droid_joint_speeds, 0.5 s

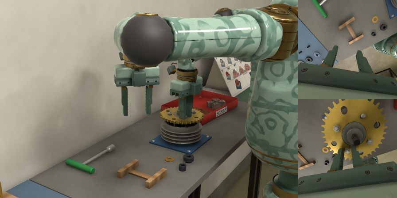R joints 88 6 -103 101 108 -93 134, 358 34 954, 0 0 -100, -18 -98 0, 21. L joints 105 71 -103 128 122 -103 43, 359 305 1052, 0 1 -100, -71 -70 0, 49. Torso joints 391. Base. Camera -196 1081 1402, 53 -79 -32, -83 -56 0

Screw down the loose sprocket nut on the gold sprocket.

[-0.20, 0.03, 0.20, -0.02, -0.03, -0.27, -2.09, 0.81, -0.01, 0.00, 0.00, 0.00, -0.01, 0.01, 0.00, 0.55, 0.002, 0.000, 0.000, 0.000]
